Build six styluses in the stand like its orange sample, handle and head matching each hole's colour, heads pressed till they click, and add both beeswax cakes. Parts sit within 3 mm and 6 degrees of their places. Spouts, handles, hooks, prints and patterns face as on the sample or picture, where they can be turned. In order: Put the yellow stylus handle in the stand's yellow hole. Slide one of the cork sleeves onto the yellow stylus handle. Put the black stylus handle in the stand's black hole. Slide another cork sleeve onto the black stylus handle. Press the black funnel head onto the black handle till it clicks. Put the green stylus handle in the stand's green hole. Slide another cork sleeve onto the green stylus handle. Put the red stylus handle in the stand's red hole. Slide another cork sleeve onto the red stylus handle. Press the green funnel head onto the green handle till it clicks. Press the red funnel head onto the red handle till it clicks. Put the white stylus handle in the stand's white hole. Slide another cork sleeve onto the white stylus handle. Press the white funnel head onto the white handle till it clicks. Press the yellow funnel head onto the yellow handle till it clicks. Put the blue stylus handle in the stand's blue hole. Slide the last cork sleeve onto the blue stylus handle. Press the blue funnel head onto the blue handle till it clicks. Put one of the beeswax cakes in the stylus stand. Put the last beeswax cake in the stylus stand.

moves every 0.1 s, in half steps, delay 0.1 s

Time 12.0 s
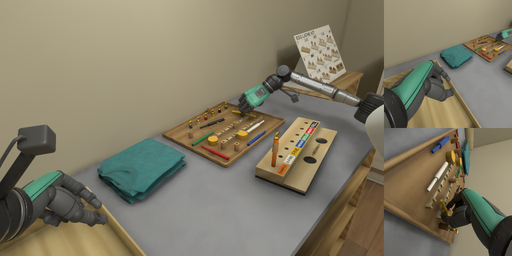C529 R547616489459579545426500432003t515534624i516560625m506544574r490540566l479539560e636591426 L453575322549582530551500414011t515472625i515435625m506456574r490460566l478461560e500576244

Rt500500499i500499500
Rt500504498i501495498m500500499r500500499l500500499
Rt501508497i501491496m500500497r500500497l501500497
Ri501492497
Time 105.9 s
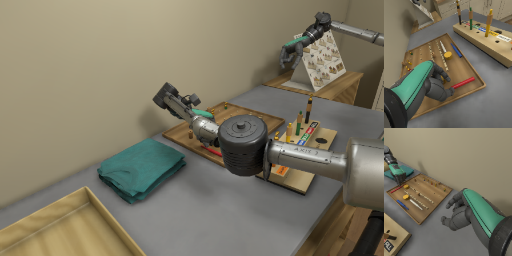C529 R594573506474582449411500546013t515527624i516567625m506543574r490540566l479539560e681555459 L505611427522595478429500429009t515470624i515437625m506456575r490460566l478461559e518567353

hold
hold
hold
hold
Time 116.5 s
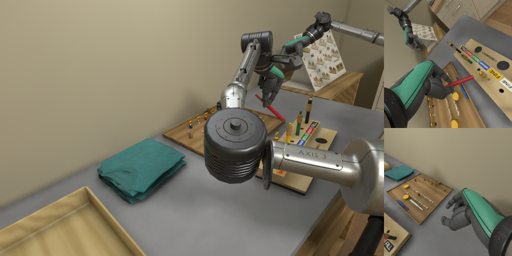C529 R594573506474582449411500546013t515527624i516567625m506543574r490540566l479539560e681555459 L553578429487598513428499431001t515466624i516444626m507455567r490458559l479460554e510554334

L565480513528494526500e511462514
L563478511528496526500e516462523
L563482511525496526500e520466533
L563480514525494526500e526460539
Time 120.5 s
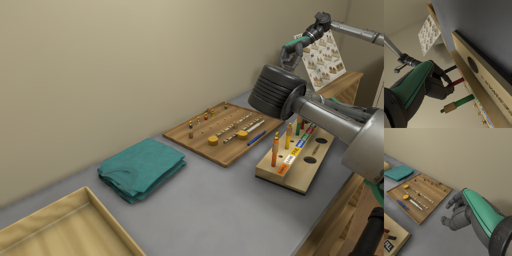C529 R594573506474582449411500546013t515527624i516567625m506543574r490540566l479539560e681555459 L589601440423530557440497420001t516466624i516444626m507457568r490459561l479460555e538548372

hold
hold
Lt500496499i501505498
Lt500499500i500502500
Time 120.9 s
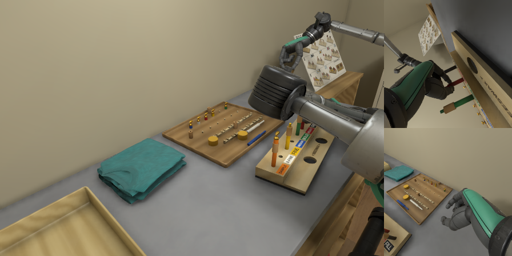C529 R594573506474582449411500546013t515527624i516567625m506543574r490540566l479539560e681555459 L590601440423530557440497420001t516466624i516444626m507457568r490459561l479460555e538548372

L501498499t500501500i500499500
Lt500501500i500499500
Lt500502500i500498500
Lt500502500i499497500
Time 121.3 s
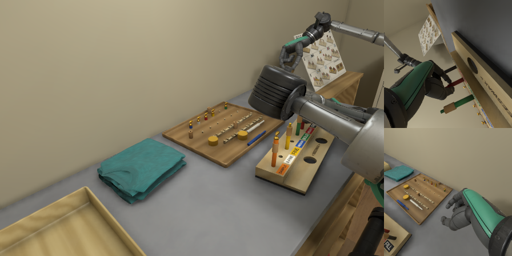C529 R594573506474582449411500546013t515527624i516567625m506543574r490540566l479539560e681555459 L590601440423530557440497420003t516468625i516443626m507457568r490459561l479460555e538548372

Lt500505500i499493500m500500501r500500501l500500501
Lt500507500i499490500m500500502r500500502l500500502
Lt499505500m500501503r500501503l500501503
Lt500502500m500501503r500501503
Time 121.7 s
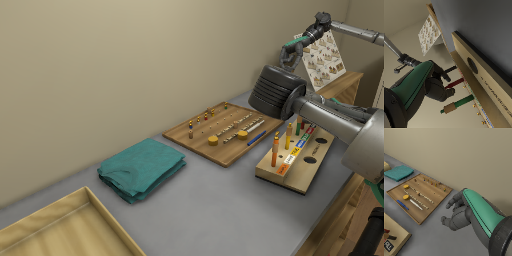C529 R594573506474582449411500546013t515527624i516567625m506543574r490540566l479539560e681555459 L590601440423530557440497420014t516474625i515434626m507457570r490459563l478460557e538548372

Lm500500502r500500502l501501502
Li500500499m500500502r500500502
Ll500500501
Lt499500500m500499502l500500501
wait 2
L501498499
L503498497
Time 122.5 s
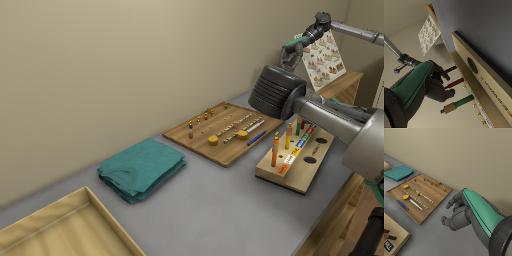C529 R594573506474582449411500546013t515527624i516567625m506543574r490540566l479539560e681555459 L590601440423530557440497420015t515474625i515432625m507456574r490460566l479461560e538548372

L504498496
L512494492499500499500e496516501
L517486486e497528503
L517462486496494493500e499514501
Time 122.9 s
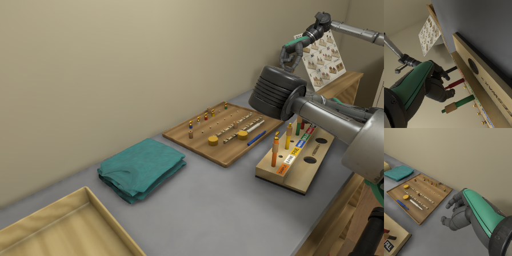C529 R594573506474582449411500546013t515527624i516567625m506543574r490540566l479539560e681555459 L592600439424531557440497420015t515474625i515432625m507456574r490460566l479461560e538551372

L514436489490490487500
L496418496488486481500
L469414505485484476500
L432442513485482473500
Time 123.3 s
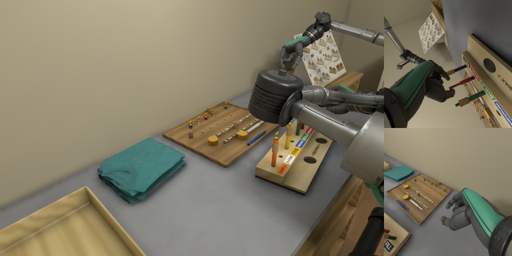C529 R595573506474582449411500546013t515527624i516567625m506543574r490540566l479539560e681555459 L592586437424544548446497416015t515474625i515432625m507456574r490460566l479461560e535549369

L403478518485482473500
L391506519487482471500e441522441
L391516519488482470500e445524439
L392520517488482470500e453528442
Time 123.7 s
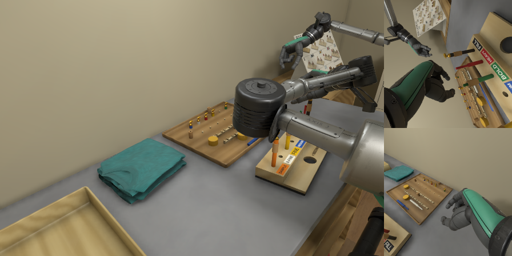C529 R594573506474582449411500546013t515527624i516567625m506543574r490540566l479539560e681555459 L572584440430564532457498410015t515474625i515432625m507456574r490460566l479461560e522553357

L392522517488482470500e462530448
L393522519491482470500e470528454
L392522517492482469500e476526457
L392520517492482469500e481522463
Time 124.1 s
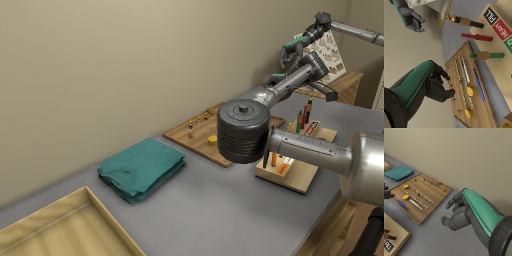C529 R594573506474582449411500546013t515527624i516567625m506543574r490540566l479539560e681555459 L552589443441579518468498405015t515474625i515432625m507456574r490460566l479461560e516558349

L391522516494482470500e486520471
L392524517495482469500e489522477
L389522517495482469500e495520486
L389522517496482467500e499518496
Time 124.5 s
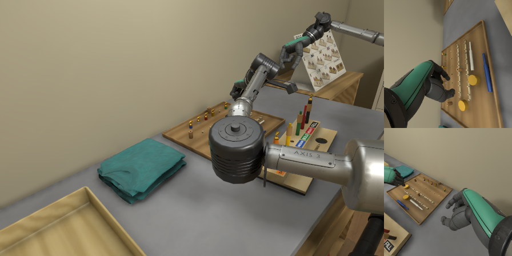C529 R594573506474582449411500546013t515527624i516567625m506543574r490540566l479539560e681555459 L526595447463593506483499402015t515474625i515432625m507456574r490460566l479461560e512564342

L391522516498482469500e503516503
L391524516499482470500e507514513
L394524516499482470500
L403522515502484473500
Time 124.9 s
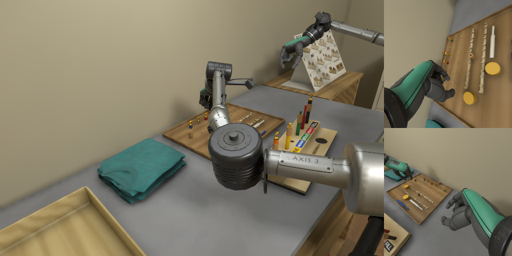C529 R594573506474582449411500546013t515527624i516567625m506543574r490540566l479539560e681555459 L503600450486599500496499400015t515474625i515432625m507456574r490460566l479461560e514567345

L418520512502488479500
L449522507502492487500
L477524502500496494500
L493514498501498499500
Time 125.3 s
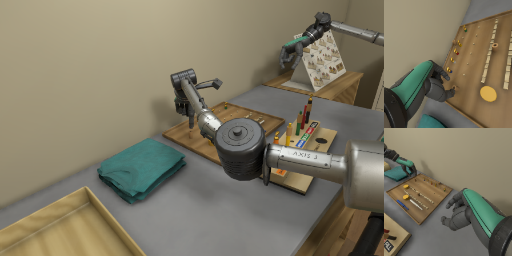C529 R594573506474582449411500546013t515527624i516567625m506543574r490540566l479539560e681555459 L489606452500600500504500400015t515474625i515432625m507456574r490460566l479461560e517568351

L500504500
hold
hold
L500512497499500501500
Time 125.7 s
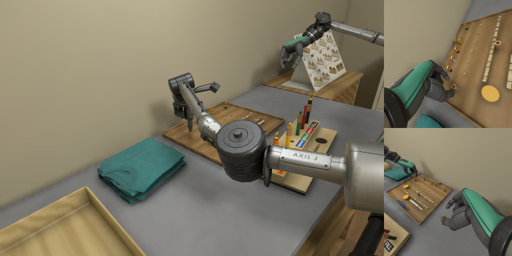C529 R594573506474582449411500546013t515527624i516567625m506543574r490540566l479539560e681555459 L489607452501600501504501400015t515474625i515432625m507456574r490460566l479461560e517569350

L499524496
L499530496
L497528497
L499522499
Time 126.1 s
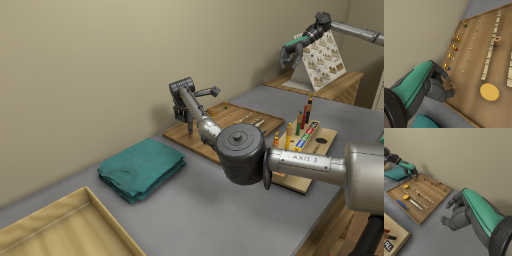C529 R594573506474582449411500546013t515527624i516567625m506543574r490540566l479539560e681555459 L488612452500600500504500400015t515474625i515432625m507456574r490460566l479461560e517571350

L501516499
L501508499
hold
hold
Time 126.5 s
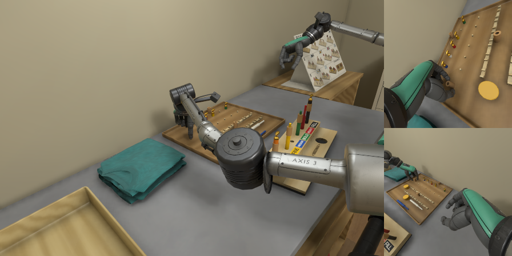C529 R594573506474582449411500546013t515527624i516567625m506543574r490540566l479539560e681555459 L488615451500600500504500400015t515474625i515432625m507456574r490460566l479461560e517573349

hold
hold
L500498500
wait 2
Lt500496500i500502500
L503498500t500494500i500504500
Li500504500
Lt500495500i500504500
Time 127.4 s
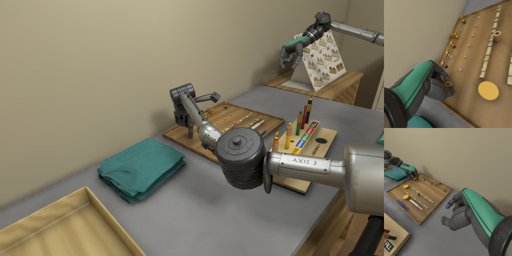C529 R594573506474582449411500546013t515527624i516567625m506543574r490540566l479539560e681555459 L488615451500600500504500400008t515469625i515435625m507456574r490460566l479461560e517573349

Lt500495500i500504500
Lt500495500i500504500
Lt500495500i500505500
Lt501495498i501504498
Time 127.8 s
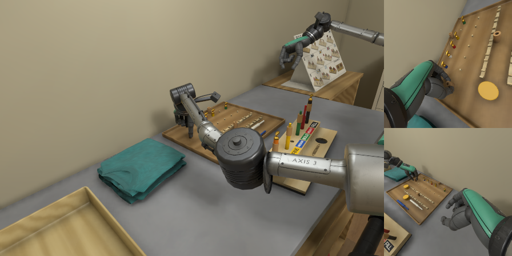C529 R594573506474582449411500546013t515527624i516567625m506543574r490540566l479539560e681555459 L488615451500600500504500400004t515466625i515438626m507456574r490460566l479461560e517573349

Lt501491497i501509497m500500497r500500498l500500498
Lt502486495i502513495r500500497l501500497
Lm500500497
Lt502489496i502510497m500500497r500500497l501499497
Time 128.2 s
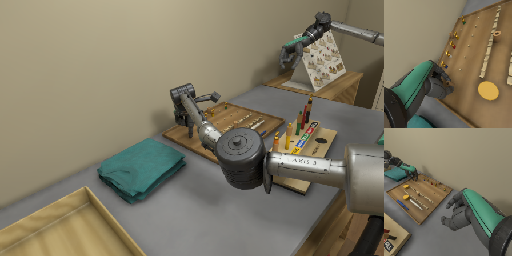C529 R594573506474582449411500546013t515527624i516567625m506543574r490540566l479539560e681555459 L488615451500600500504500400002t515464624i516439625m507456571r491460563l479461557e517573349

Lt501493498i501506498m500500497r500500497
Lt501495499i501505499m500500497l500500498
Lm500500497r500499497l500500498
Lm500500497
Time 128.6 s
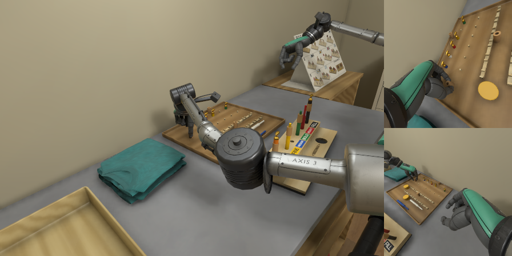C529 R594573506474582449411500546013t515527624i516567625m506543574r490540566l479539560e681555459 L488615451500600500504500400003t515465625i516439625m507456568r491460560l479461554e517573349

L501496499t501494498l500499499
L501486499
L503476500
L514468497
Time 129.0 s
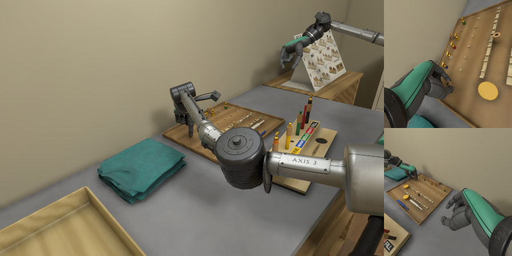C529 R594573506474582449411500546013t515527624i516567625m506543574r490540566l479539560e681555459 L489613451500600500504500400003t515465624i516439625m507456566r491459559l479460553e517572349

L534466495e488486481
L560468493
L582470491t502494498i501506498r499499500
L594470488t502492498i501508498m500500499r499499499l500499499
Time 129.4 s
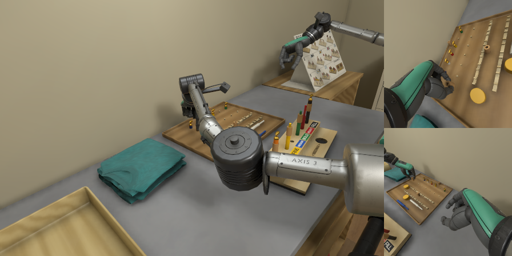C529 R594573506474582449411500546013t515527624i516567625m506543574r490540566l479539560e681555459 L498606451500600500504500400003t515465624i516439625m507456566r491459559l479460553e515570346

L599470488t502491497i501509497m500499498
L601470487t502489497i501510497r500499498l500499498
L602468488t502488496i502511496m500499498e497482497
L599468488t502487496i502512496
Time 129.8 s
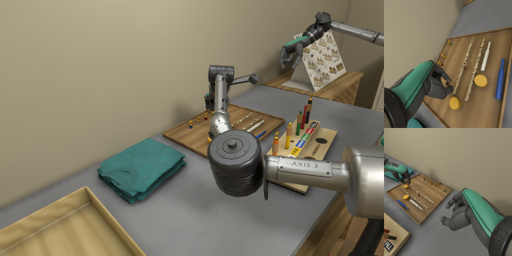C529 R594573506474582449411500546013t515527624i516567625m506543574r490540566l479539560e681555459 L522599448500600500504500400002t515465624i516439625m507455564r490458557l478458552e513568341

L599468488r500499499
L601470487497500500500
L601468490
L601468490
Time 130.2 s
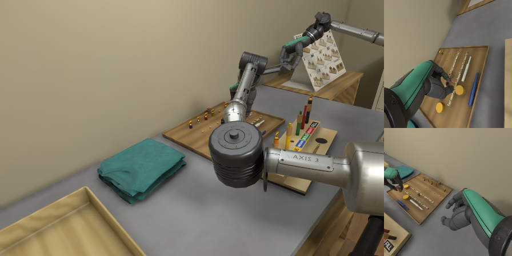C529 R594573506474582449411500546013t515527624i516567625m506543574r490540566l479539560e681555459 L544592445499600500505500400002t515464624i516440625m507455563r490457556l478458551e514564345

L601468490
L599468488e519474534
L601468487500500500500e522470537
L601468487
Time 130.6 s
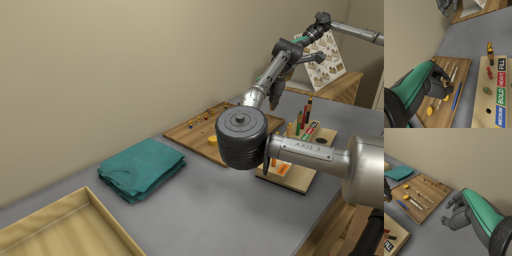C529 R594573506474582449411500546013t515527624i516567625m506543574r490540566l479539560e681555459 L563586443500600500505500400002t515464624i516440625m507455563r490457556l478458551e517561350

L598470489
L586472492
L572480492t502489497i501510497
L545496493t502490497i501509497
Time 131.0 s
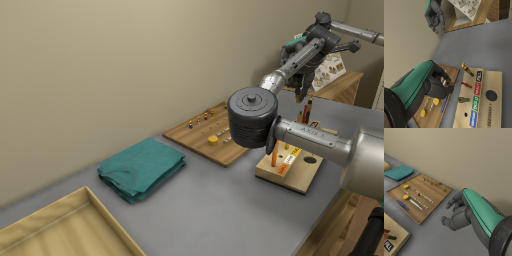C529 R594573506474582449411500546013t515527624i516567625m506543574r490540566l479539560e681555459 L583580441499600500505500400002t515464624i516440625m507455563r490457556l478458551e523556359

L521512496t501495499i500505499
L507514499m500501501r500500501l500500501
Lr500501501
Lm499501502r500501502l501501501
